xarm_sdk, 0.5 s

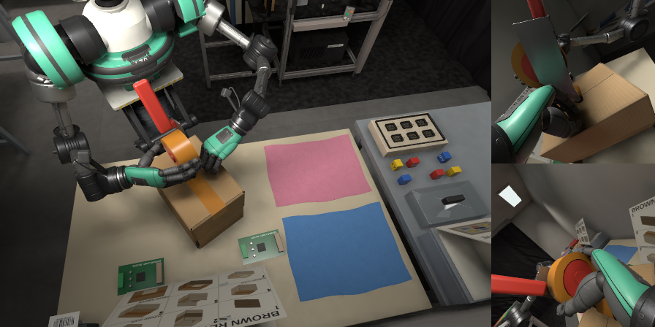R 456 -72 1129, -25 97 -4, 96 26 11, 96, tips 14 -7 123, 22 113 119, 5 113 123, -12 109 121, -29 107 101. L 473 4 1011, 1 -28 -96, -4 96 -28, 12, tips 15 -32 125, 21 -59 125, 4 -59 126, -12 -61 121, -27 -63 109. Base. Camera 866 -169 1711, -41 31 -86, 60 80 0
right.set_servo_cartesian([456.2, -71.6, 1128.6, 110.3, -83.1, 174.5])
right.set_gripper_position(850)
right.move_thumb(14.4, -6.9, 123.4)
right.move_index(22.2, 112.7, 119.1)
right.move_middle(4.7, 113.2, 123.3)
right.move_ring(-12.1, 109.3, 121.2)
right.move_little(-28.7, 106.7, 100.8)
left.set_servo_cartesian([472.7, 3.9, 1010.6, -163.8, 0.0, -177.8])
left.set_gripper_position(108)
left.move_thumb(15.1, -32.2, 125.0)
left.move_index(20.9, -59.2, 125.4)
left.move_middle(4.2, -59.5, 125.5)
left.move_ring(-12.1, -60.5, 121.5)
left.move_little(-27.0, -62.7, 109.5)
base.move(0.0, 0.0, 0.0)

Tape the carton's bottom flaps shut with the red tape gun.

right.set_servo_cartesian([423.2, -72.8, 1126.1, 107.3, -79.7, 177.5])
right.set_gripper_position(792)
right.move_thumb(12.5, 24.1, 124.4)
right.move_index(19.2, 97.0, 123.6)
right.move_middle(5.1, 90.1, 126.1)
right.move_ring(-10.1, 102.0, 122.5)
right.move_little(-28.6, 106.6, 100.9)
left.set_servo_cartesian([473.8, 4.0, 1002.3, -163.8, -0.2, -177.8])
left.set_gripper_position(157)
left.move_thumb(12.1, -27.0, 125.1)
left.move_index(21.1, -59.8, 125.9)
left.move_middle(4.1, -59.5, 125.7)
left.move_ring(-12.1, -61.3, 121.5)
left.move_little(-27.1, -63.2, 109.5)
base.move(0.1, 0.0, 0.0)
